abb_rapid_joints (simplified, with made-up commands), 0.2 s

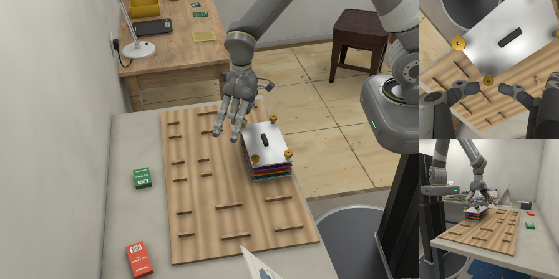R joints 12 24 5 117 -15 46 -78, 526 -66 130, 0 0 -100, 49 87 0, 34, tips 0 -30 158, 30 123 159, 0 28 160, -30 125 157. Torso joints 813. Base. Camera 560 1025 966, 6 -76 -65, -100 -2 -7
MoveAbsJ [12.2,24.0,4.7,117.0,-14.8,45.6,-78.3], v10, fine, tool0;
g_MoveTo 34.3;
Set_thumb [0.0,-29.7,157.6];
Set_index [30.3,122.8,158.7];
Set_middle [0.0,27.9,159.7];
Set_ring [-30.3,124.7,157.0];
Set_torso [813.0];
Set_base [0.0,0.0,0.0];

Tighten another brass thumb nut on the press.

MoveAbsJ [12.2,24.7,4.7,117.1,-14.6,44.6,-77.9], v40, fine, tool0;
g_MoveTo 29.9;
Set_thumb [0.0,-27.2,157.1];
Set_index [30.3,123.3,158.2];
Set_middle [0.0,23.9,158.7];
Set_ring [-30.3,124.0,157.5];
Set_base [-0.1,0.0,0.0];
